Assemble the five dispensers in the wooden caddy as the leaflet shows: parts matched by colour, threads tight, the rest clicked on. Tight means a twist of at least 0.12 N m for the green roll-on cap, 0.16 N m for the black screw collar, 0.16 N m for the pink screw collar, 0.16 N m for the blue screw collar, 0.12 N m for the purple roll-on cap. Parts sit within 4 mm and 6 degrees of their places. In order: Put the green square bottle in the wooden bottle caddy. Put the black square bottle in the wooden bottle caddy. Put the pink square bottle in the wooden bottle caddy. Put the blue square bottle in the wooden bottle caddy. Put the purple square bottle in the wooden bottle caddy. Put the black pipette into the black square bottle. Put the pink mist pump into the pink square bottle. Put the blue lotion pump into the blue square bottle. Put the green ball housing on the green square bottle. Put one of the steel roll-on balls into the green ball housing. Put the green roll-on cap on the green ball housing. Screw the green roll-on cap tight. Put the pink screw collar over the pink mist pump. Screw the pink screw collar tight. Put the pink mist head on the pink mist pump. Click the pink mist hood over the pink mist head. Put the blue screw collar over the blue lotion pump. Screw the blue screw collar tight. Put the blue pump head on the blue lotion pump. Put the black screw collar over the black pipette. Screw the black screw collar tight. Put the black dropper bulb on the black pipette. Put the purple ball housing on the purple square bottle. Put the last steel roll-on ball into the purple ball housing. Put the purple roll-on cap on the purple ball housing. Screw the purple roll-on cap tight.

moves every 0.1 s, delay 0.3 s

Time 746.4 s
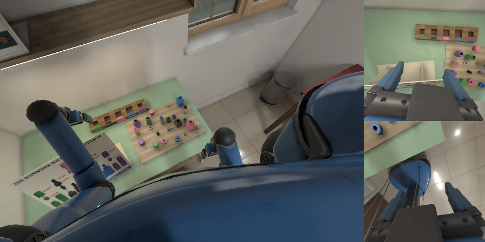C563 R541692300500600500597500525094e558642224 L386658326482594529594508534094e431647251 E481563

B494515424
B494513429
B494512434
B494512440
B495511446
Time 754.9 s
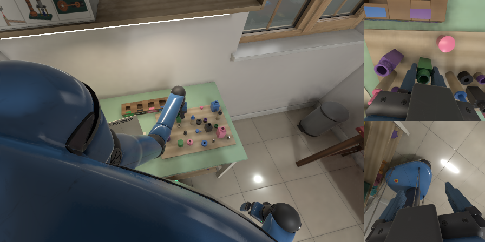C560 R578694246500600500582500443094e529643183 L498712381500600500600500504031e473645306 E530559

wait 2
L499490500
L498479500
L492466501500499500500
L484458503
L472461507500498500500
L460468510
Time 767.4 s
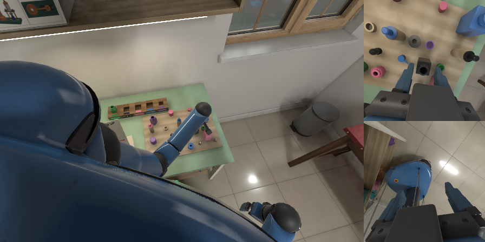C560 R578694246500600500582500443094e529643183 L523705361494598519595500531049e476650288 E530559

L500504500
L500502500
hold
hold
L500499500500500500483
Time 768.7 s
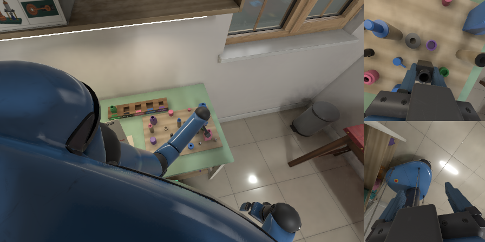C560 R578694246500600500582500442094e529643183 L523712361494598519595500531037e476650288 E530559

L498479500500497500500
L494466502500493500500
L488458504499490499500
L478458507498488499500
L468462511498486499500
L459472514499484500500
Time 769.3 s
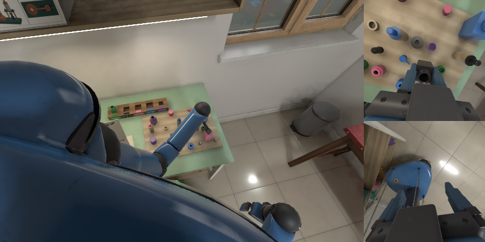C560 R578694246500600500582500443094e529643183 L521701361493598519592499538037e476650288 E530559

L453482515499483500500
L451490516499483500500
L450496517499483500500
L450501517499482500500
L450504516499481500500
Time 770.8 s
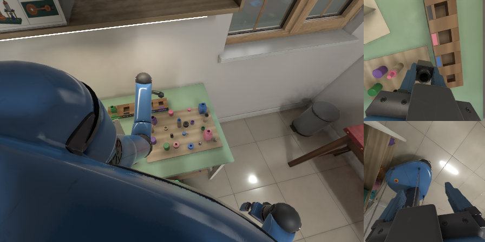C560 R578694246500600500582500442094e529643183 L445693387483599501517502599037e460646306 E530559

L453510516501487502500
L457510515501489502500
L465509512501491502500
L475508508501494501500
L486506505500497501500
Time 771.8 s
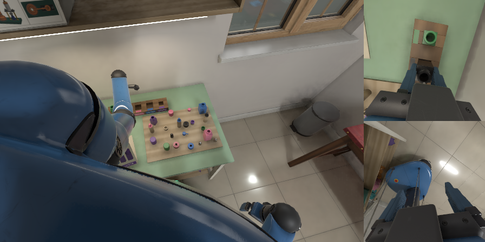C560 R578694246500600500582500442094e529643183 L408703399479598496480500598037e444632327 E530559

L500499500
L500500500
L500502500
L500504500500501500500
L500505500
L500505500
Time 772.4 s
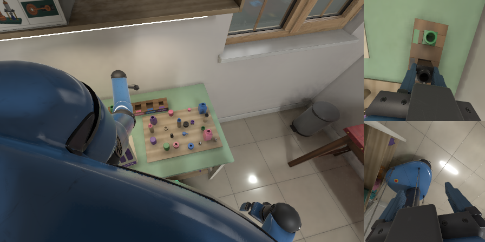C560 R578694246500600500582500443094e529643183 L408703399480598496480500598037e444632326 E530559

L500505500
L500505500
L500504500
L500504500
L500505500
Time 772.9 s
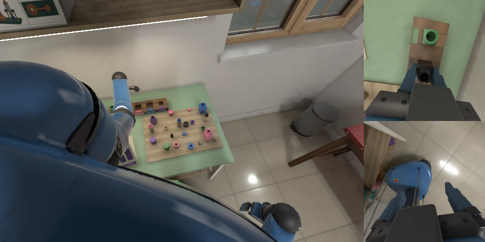C560 R578694246500600500582500443094e529643183 L408706399480598496481500598037e444631327 E530559

L500505500
L500505500
L500505500
L500505499
L500504500
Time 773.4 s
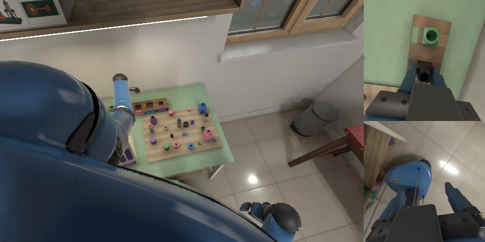C560 R578694246500600500582500443094e529643183 L408709399480598496481500598037e443630328 E530559

L500501500
hold
hold
L500501500500500500515
L500501500500500500510
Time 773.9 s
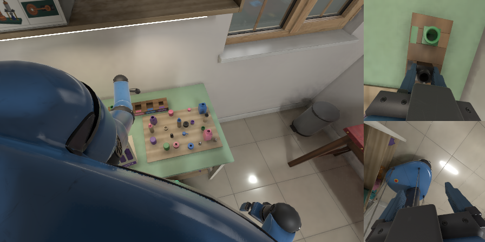C560 R578694246500600500582500443094e529643183 L408711399480598496481500598037e443629329 E530559

hold
hold
hold
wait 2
L500499500
hold
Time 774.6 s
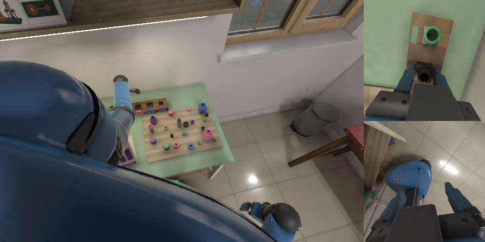C560 R578694246500600500582500443094e529643183 L408711399480598496481500598047e443629329 E530559

hold
L500490500
L501480499500500500505
L507475497499502500500
L516475494499505499500
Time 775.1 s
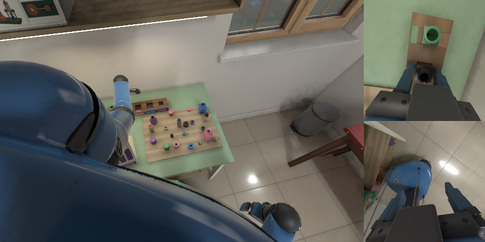C560 R578694246500600500582500443094e529643183 L408710399480598496481500598047e443629329 E530559

L530481489498508498500
L543489484498511498500
L549494482498514498500
L551496481497515498500
L552496480497516497500
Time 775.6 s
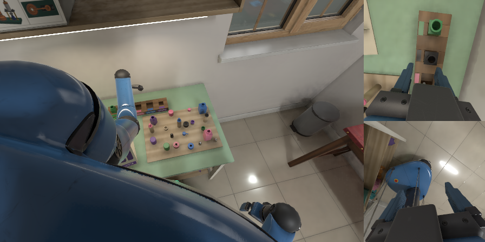C560 R578694246500600500582500442094e530643183 L418699396481598496490502599052e448636322 E530559

L552496480497517497500
L552496481497518497500
L551496481497518496500
L552497480497519496500
L552497480497520497500
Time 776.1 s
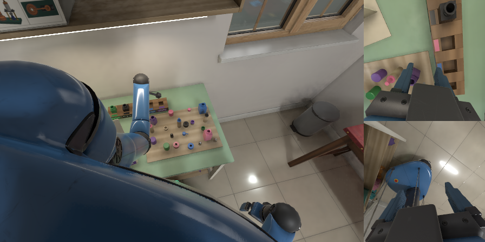C560 R578694246500600500582500443094e529643183 L446696385484599498520506598052e459645308 E530559

L552496481498520497500
L551496481498519496500
L551496481498519496500
L551496481499520496500
L552496481499520497500
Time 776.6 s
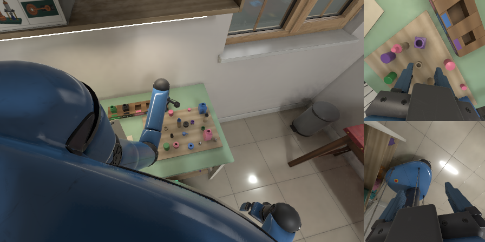C560 R578694246500600500582500442094e529643183 L475694374489599498554507584052e466649299 E530559

L552496481499519497500
L552495481499518497500
L551496481499517497500
L551496481499517497500
L551496481499516497500
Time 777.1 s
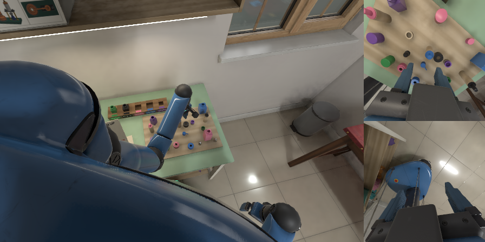C560 R578694246500600500582500442094e529643183 L503691363494600500581505558052e472650294 E530559

L549496482500514497500
L546499483500512498500
L536504486500509498500
L526508491500506498500
L513509495500504499500
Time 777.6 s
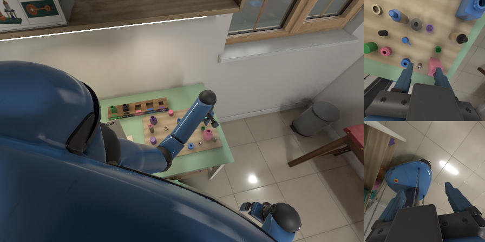C560 R578694246500600500582500443094e529643183 L531689353498600500595502531052e480648293 E530559

L505507498500502499500
hold
hold
hold
L501507501
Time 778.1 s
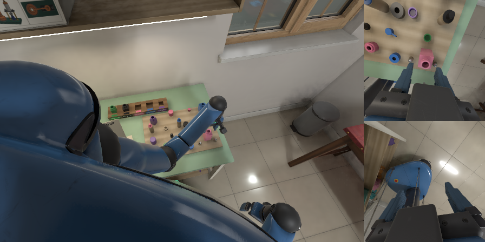C560 R578694246500600500582500443094e529643183 L540693349499600500597500523052e485647293 E530559

L502516502500499500500
L501522501
L500524501500499500500
L500521500
L500514500
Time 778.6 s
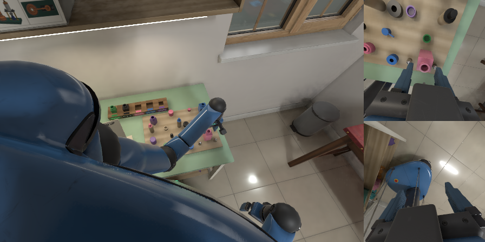C560 R578694246500600500582500442094e529643183 L541698350500600500597500523052e485647294 E530559

L500508500
L500504500
L500502500
hold
hold
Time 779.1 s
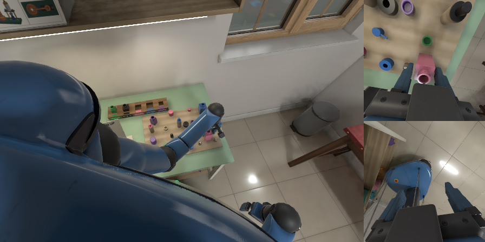C560 R578694246500600500582500443094e529643183 L541706350500600500597500524052e485647293 E530559

L500499499500500500483
hold
L500500500
hold
hold
hold
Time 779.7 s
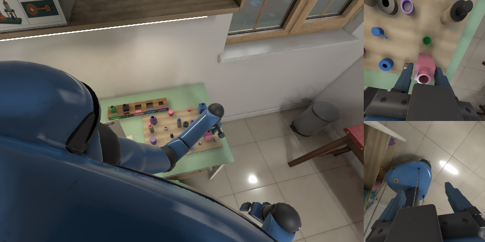C560 R578694246500600500582500442094e529643183 L541707350500600500597500524048e485647293 E530559

hold
L499500500500500500490
hold
hold
hold
hold
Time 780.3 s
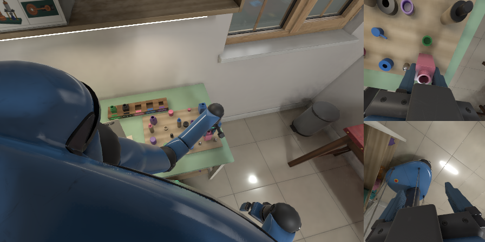C560 R578694246500600500582500443094e529643183 L541707350500600500597500524040e485647293 E530559

hold
L500500499
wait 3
L499491501
L497481505
L490477516
L483478527
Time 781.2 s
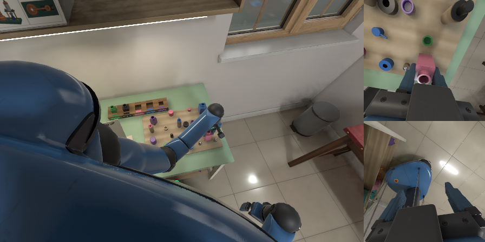C560 R578694246500600500582500442094e529643183 L541706349499600500597500524040e484647293 E530559

L475484536
L469492540500501500500
L466497541
L465498540
L463497538
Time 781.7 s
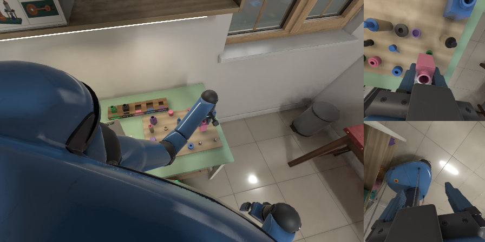C560 R578694246500600500582500443094e529643183 L531696363500600500597500524040e484646299 E530559

L460497535
L458498533500501500500
L456498531
L455498528
L454497525
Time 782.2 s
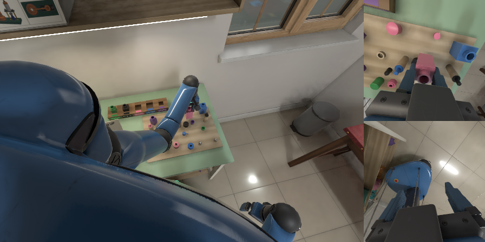C560 R578694246500600500582500442094e529643183 L511695384500600500597500523040e480642310 E530559

L451497522
L450497519501501500500
L449498515
L448497513
L447497510
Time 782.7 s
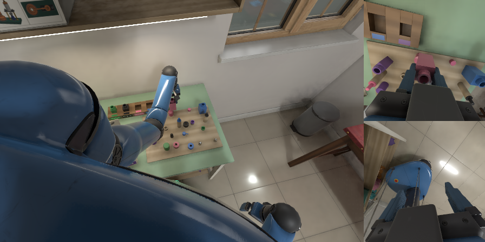C560 R578694246500600500582500442094e529643183 L484694398500600500598500522040e471638320 E530559

L448498507500501500500
L447498504
L447498501
L449499499
L453501498
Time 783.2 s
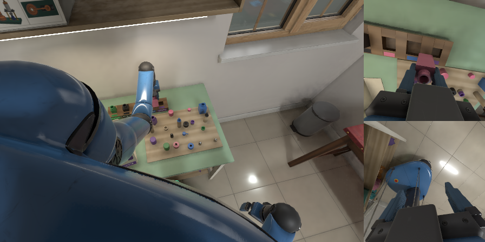C560 R578694246500600500582500442094e529643183 L455693404501600500598499520040e460635324 E530559

L462506496
L473509496
L486509498
L495506499
L499503500
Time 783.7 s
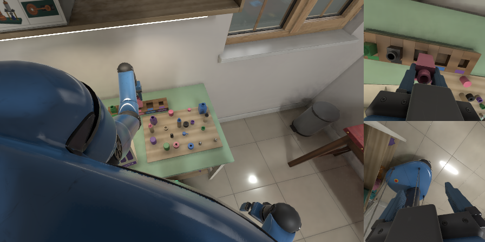C560 R578694246500600500582500442094e529643183 L431695403501600500598499520040e449633326 E530559

hold
hold
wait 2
L500500500500501500500
L501503500
L501505500500501500500
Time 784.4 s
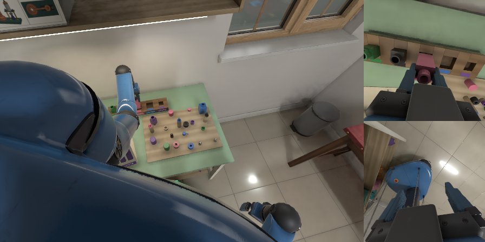C560 R578694246500600500582500443094e529643183 L428698403500600500598500520040e447633326 E530559

L500505500
L500504500
L500505500
L500505500
L500505500
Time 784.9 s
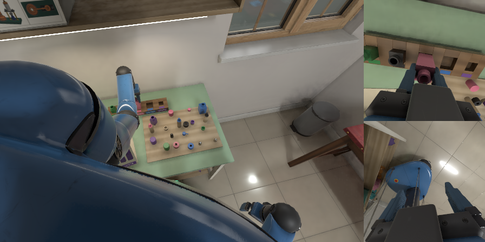C560 R578694246500600500582500443094e529643183 L428700403500600500598500519040e447633326 E530559

L500505500
L500505500
L500505500
L500505500
L500505500
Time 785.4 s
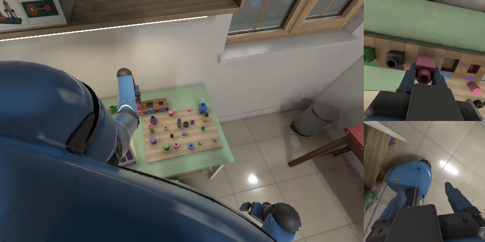C560 R578694246500600500582500443094e529643183 L428703403500600500598500519040e447632327 E530559

L500504500
hold
hold
L500501500500500500514
L500501500500500500510
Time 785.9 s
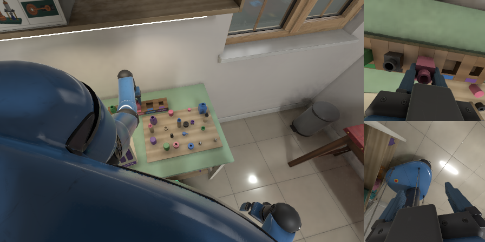C560 R578694246500600500582500443094e529643183 L428705403500600500598500519040e447632328 E530559

hold
hold
hold
hold
hold
hold
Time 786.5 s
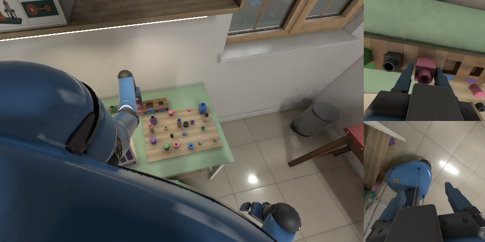C560 R578694246500600500582500443094e529643183 L428706403500600500598500519050e447632327 E530559

L500490500
L501481500500500500506
L504476499
L511474499501500500500
L525480500502500501500
L540489499503500501500
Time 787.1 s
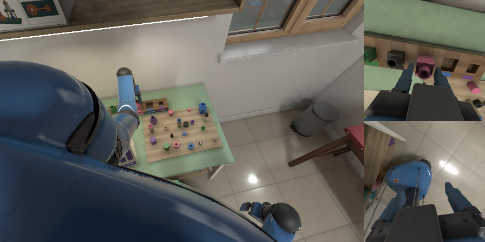C560 R578694246500600500582500442094e529643183 L429700403500600500598500519050e448632326 E530559

L548494499504499501500
L551497499505499501500
L552499499505500501500
L552499499505500501500
L551498500506499501500
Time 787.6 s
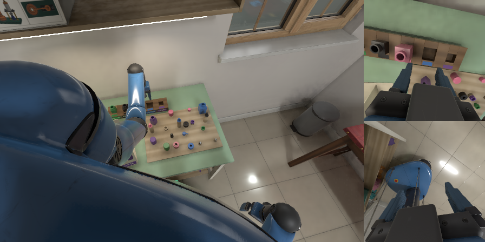C560 R578694246500600500582500443094e529643183 L447692403498600506598500520056e455638321 E530559

L551498499507499501500
L552498499507500501500
L552499499506500501500
L551498500506499501500
L551498500506499501500
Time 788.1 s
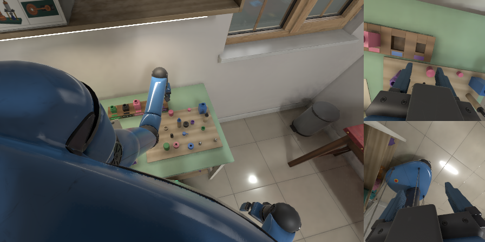C560 R578694246500600500582500443094e529643183 L476691402496598518598501521056e467642314 E530559

L551498499506500501500
L552497499506500501500
L552497499506499501500
L551498499506499501500
L549499499505500501500
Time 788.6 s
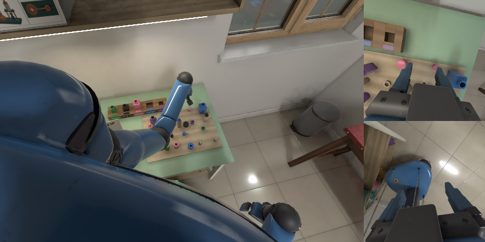C560 R578694246500600500582500442094e529643183 L508690402493595530598501522056e480641312 E530559

L545501499504500500500
L534506499503500500500
L523510499502500500500
L512509500
L504506500501500500500
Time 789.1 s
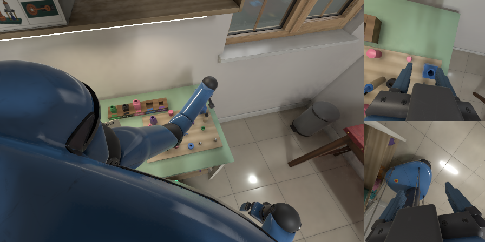C560 R578694246500600500582500443094e529643183 L532690402491592538597500523056e490637314 E530559

hold
hold
L500500500
hold
L500501500
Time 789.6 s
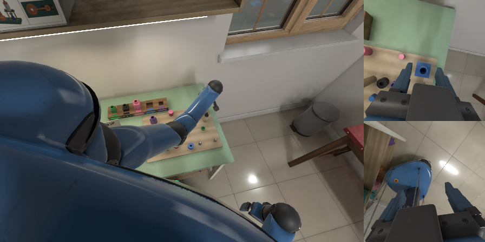C560 R578694246500600500582500442094e529643183 L536694401490591539597500523056e494635314 E530559

L500507500500501500500
L500515499
L500521499
L500524500
L500521500
L500515499
